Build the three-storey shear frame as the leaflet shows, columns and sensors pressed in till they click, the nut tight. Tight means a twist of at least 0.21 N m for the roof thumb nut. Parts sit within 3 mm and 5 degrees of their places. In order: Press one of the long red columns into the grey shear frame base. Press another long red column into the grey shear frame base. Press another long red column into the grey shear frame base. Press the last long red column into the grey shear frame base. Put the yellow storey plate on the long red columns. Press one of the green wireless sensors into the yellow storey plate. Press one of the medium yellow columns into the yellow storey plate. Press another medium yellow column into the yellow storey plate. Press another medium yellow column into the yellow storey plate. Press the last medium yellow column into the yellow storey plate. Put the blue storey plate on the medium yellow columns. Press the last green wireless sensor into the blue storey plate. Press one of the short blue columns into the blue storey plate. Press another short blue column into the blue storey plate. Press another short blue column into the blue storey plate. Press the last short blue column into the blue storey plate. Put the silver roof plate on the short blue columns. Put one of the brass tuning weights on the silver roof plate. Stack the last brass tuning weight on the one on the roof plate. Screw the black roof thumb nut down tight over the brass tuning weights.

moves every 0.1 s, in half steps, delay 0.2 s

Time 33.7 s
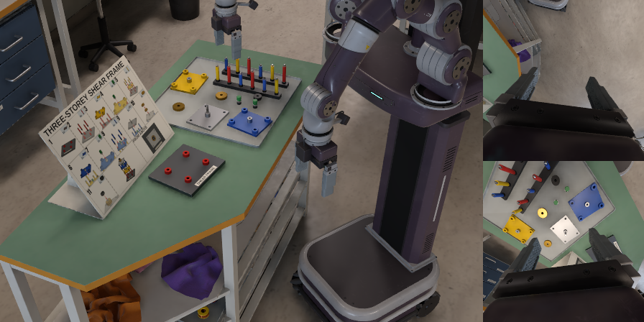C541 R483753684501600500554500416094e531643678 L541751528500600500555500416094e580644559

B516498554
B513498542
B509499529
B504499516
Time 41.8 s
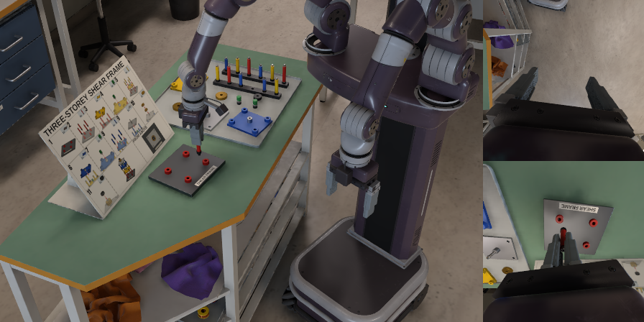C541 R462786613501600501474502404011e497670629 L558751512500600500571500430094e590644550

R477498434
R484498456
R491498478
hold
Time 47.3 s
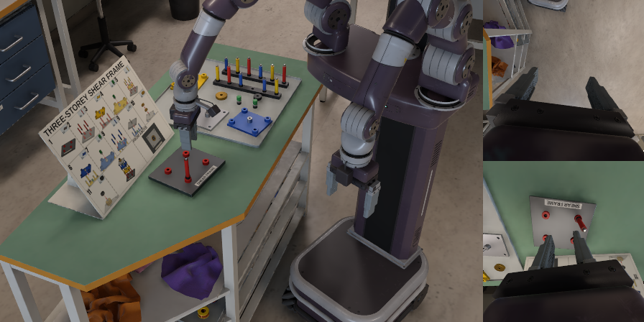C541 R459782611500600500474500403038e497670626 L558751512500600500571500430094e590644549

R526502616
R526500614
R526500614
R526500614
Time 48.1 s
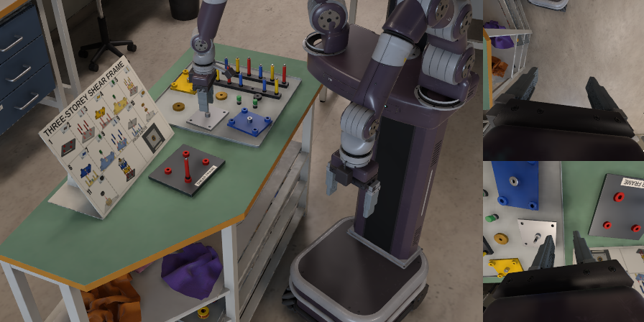C541 R469783658500600499474499403038e499662655 L558751512500600500571500430094e590644549

R528500615
R526500616
R526500616
R526500614
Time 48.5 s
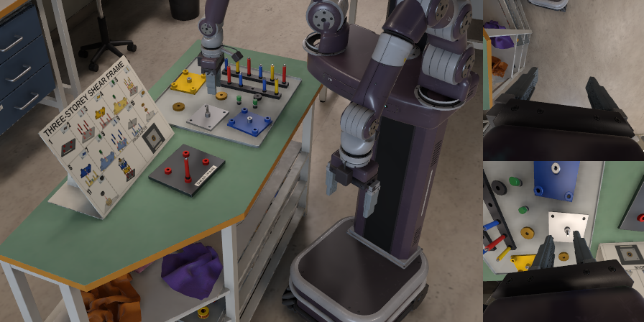C541 R474783681500600499474499404038e502662670 L558751512500600500571500430094e590644549

R526500614504502501500
R527500612
R525500605
R522500596503500499500
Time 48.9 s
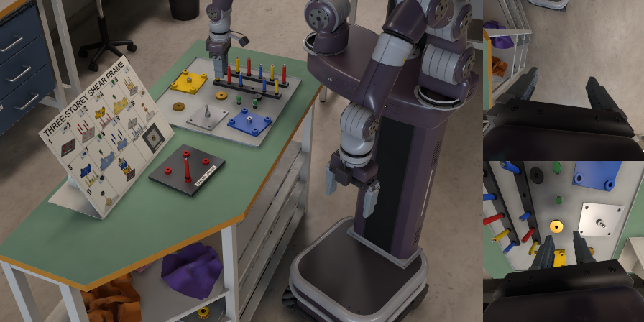C541 R480783705499600499473499404038e506664686 L558751512500600500571500430094e590644549

R517498575
R513498552
R508498524
R504498508
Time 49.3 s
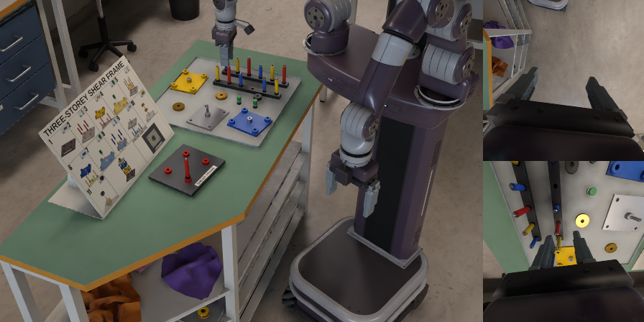C541 R484783722500600499473499404038e510667696 L558751512500600500571500430094e590644549

hold
hold
hold
hold
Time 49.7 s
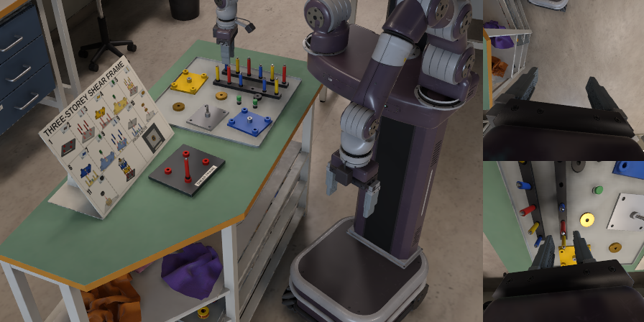C541 R484783724500600500473500404038e511667698 L558751512500600500571500430094e590644549

hold
R503498499
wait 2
R503520499
R502544501
R502554501
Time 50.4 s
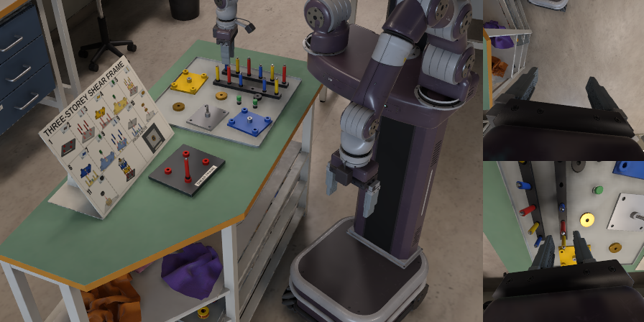C541 R484784724500600500473500404038e511667698 L558751512500600500571500430094e590644549

R502552501
R502538501
R504522500
R504508500
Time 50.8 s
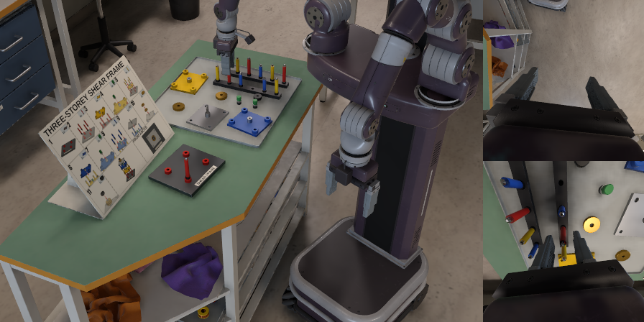C541 R484795724500600500473500404038e508676701 L558751512500600500571500430094e590644549

R503502499
hold
R503498499500500500462
hold
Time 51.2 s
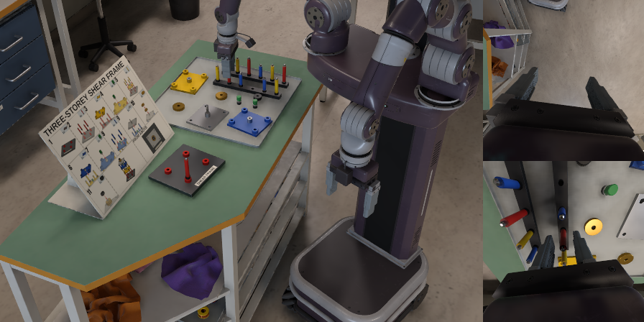C541 R484797724500600500473500404038e508678701 L558751512500600500571500430094e590644549

hold
hold
hold
hold
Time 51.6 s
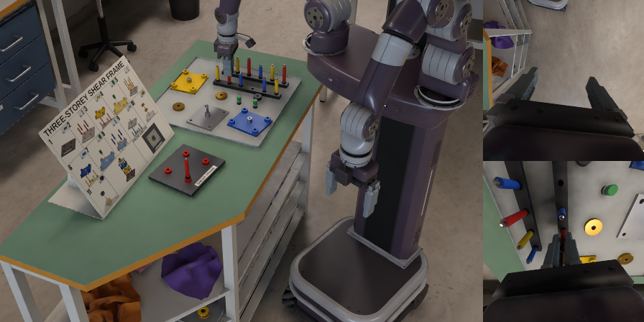C541 R484797724500600500473500404011e508678701 L558751512500600500571500430094e590644549

R500474500
R498450493
R491442467
R480448437
R470460414
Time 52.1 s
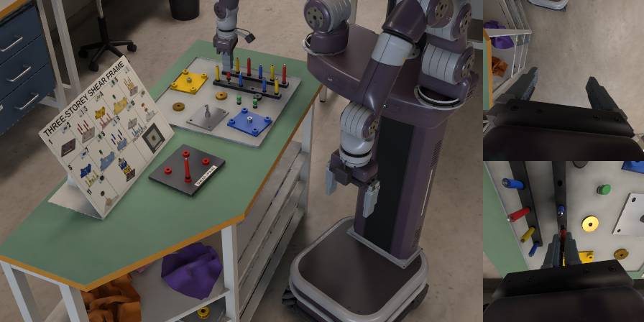C541 R484791723500600500473500404011e509674700 L558751512500600500571500430094e590644549

R466476402
R465484398
R464484395
R464484395
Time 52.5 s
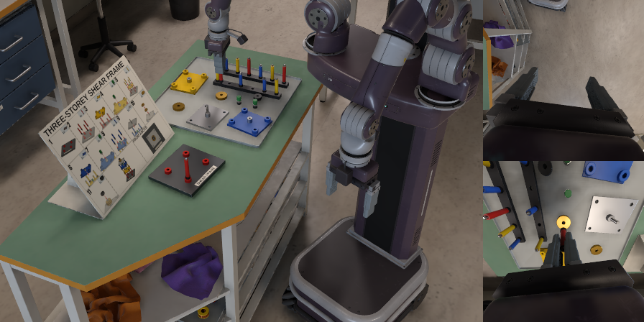C541 R477784705500600501473501404011e506666688 L558751512500600500571500430094e590644549

R464486395
R466492396
R465496393
R464500395
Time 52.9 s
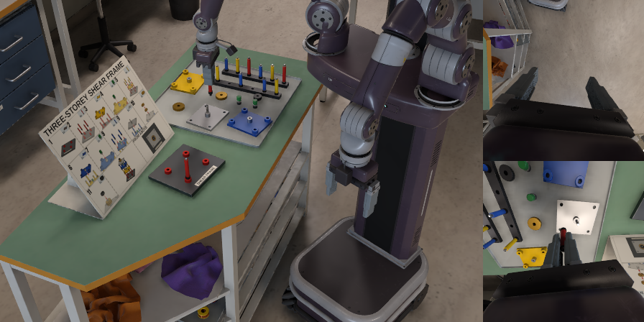C541 R469781684500600501473501404011e501663674 L558751512500600500571500430094e590644549

R464504395
R466508396
R465508398
R466510396
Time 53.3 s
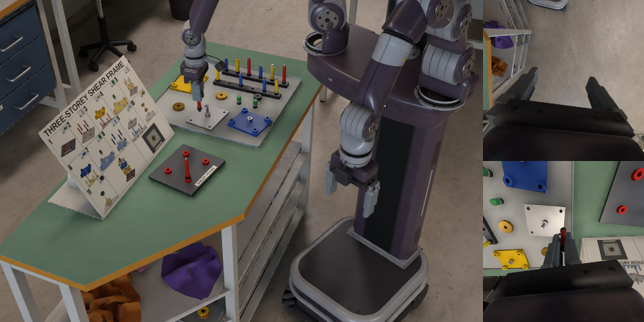C541 R461782662501600501473501404011e496664660 L558751512500600500571500430094e590644549

R466510396
R464510395
R464510395
R464510395497498501500
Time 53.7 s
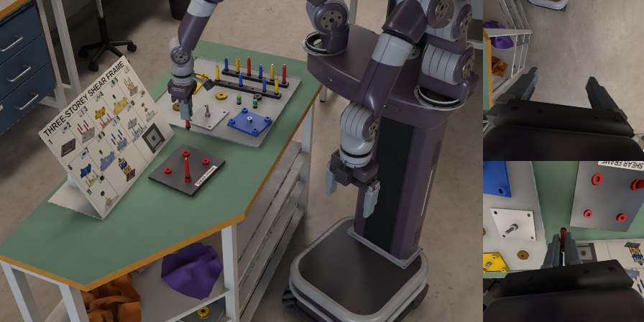C541 R453785641501600501473501404011e492669647 L558751512500600500571500430094e590644549

R466510396
R469510405
R472508415
R479506435
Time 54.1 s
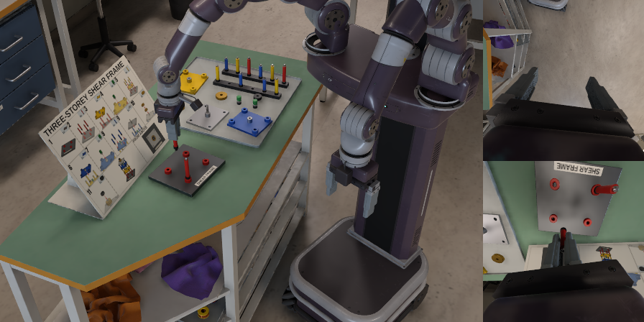C541 R445787620501600501474501404011e490677634 L558751512500600500571500430094e590644550

R487504455
R494500476
hold
hold
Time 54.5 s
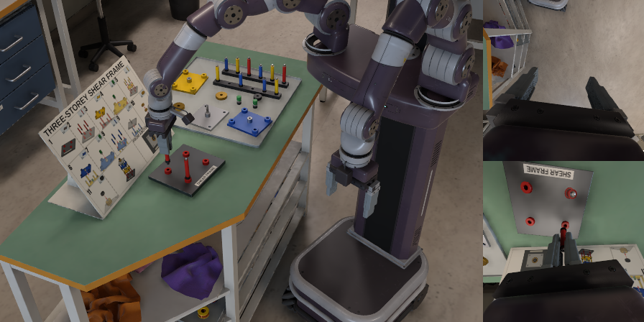C541 R440789608501600501474501404011e488684627 L558751512500600500571500430094e590644550

hold
hold
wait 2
R502510501
R500522500
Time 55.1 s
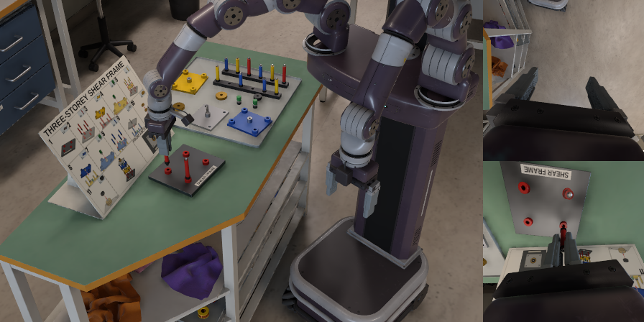C541 R440789607500600500474500404011e488685626 L558751512500600500571500430094e590644550

R501522498
R501516498
R504516501
R504516501
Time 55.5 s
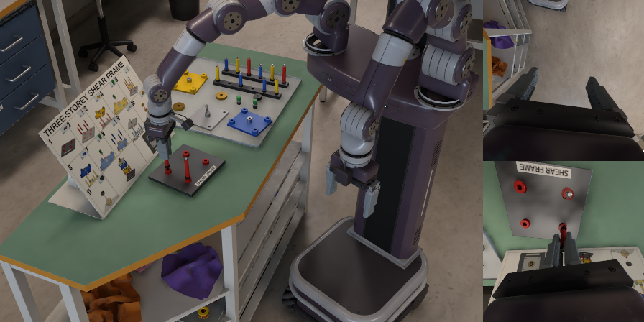C541 R439793607500600500474500404011e488688626 L558751512500600500571500430094e590644550

R502512501
hold
hold
hold
hold
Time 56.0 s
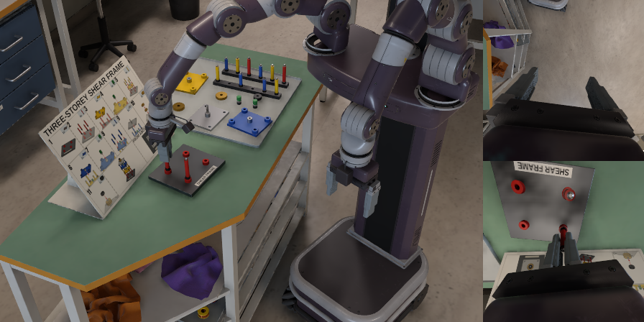C541 R440795607500600501474501404011e487690625 L558751512500600500571500430094e590644549

R503512499
R503520499
R503522499
hold
R503512497
R503504497
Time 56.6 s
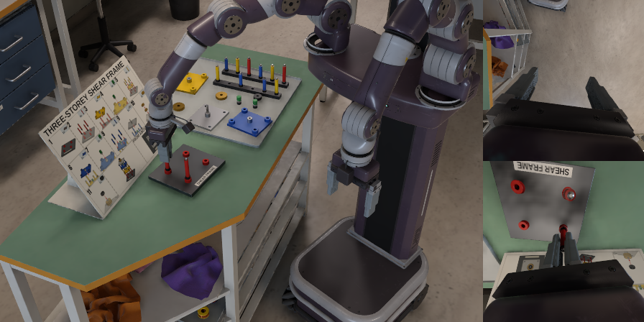C541 R440795607500600501473501404011e487691625 L559751512500600500571500430094e590644549

R503498497
R503492497
R503490497
hold
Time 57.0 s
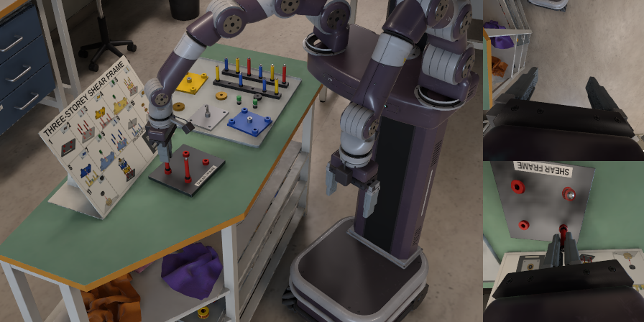C541 R440795607500600501474501404011e487690625 L558751512500600500571500430094e590645549

hold
R503494497
R503496499498500499527
hold
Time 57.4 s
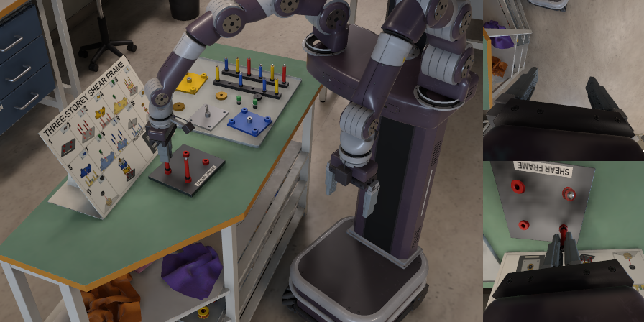C541 R440795607500600501474501404011e487690625 L558751512500600500571500430094e590644550

R503498499
hold
hold
hold
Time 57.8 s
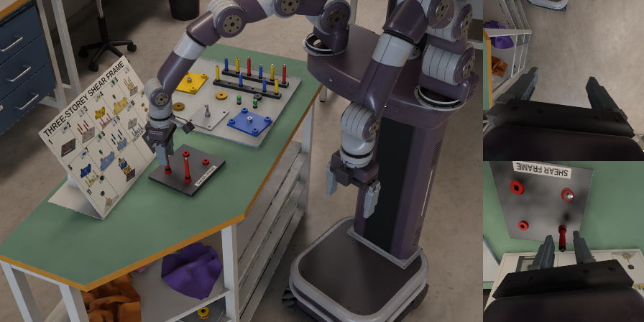C541 R440795607500600500474500404038e487690625 L558751512500600500571500430094e591644549

hold
hold
R502472501
R504448506
R517436530
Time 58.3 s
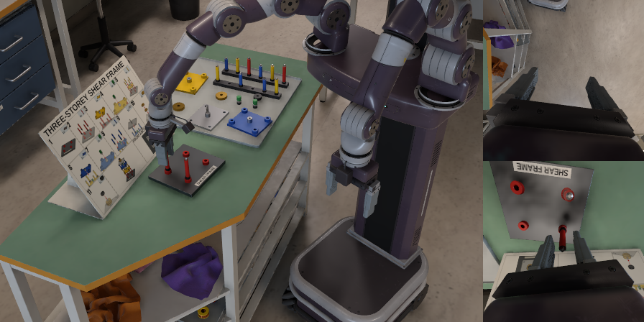C541 R440795607500600500474500404038e487690626 L558751512500600500571500430094e590644550

R530442558
R539464585
R546488600
R549500605
